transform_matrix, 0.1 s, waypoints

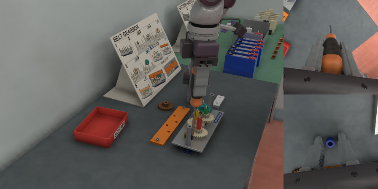R 472 -147 863, 1 0 -100, -100 0 -1, 29. L 322 355 1181, 0 0 -100, -53 85 0, 30. Base. Camera 127 1055 1541, 38 -79 -47, -90 -45 2
right matrix: -0.004 -1.000 0.010 0.472 -1.000 0.004 -0.002 -0.147 0.002 -0.010 -1.000 0.863; gripper: 0.029
left matrix: -0.849 -0.529 -0.003 0.322 -0.529 0.849 -0.005 0.355 0.005 -0.003 -1.000 1.181; gripper: 0.030
base: 0.000 0.000 0.000

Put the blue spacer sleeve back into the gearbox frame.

right matrix: -0.008 -1.000 0.006 0.473 -1.000 0.008 0.007 -0.147 -0.007 -0.006 -1.000 0.863; gripper: 0.000
left matrix: -0.849 -0.529 -0.003 0.323 -0.529 0.849 -0.006 0.355 0.006 -0.003 -1.000 1.182; gripper: 0.021
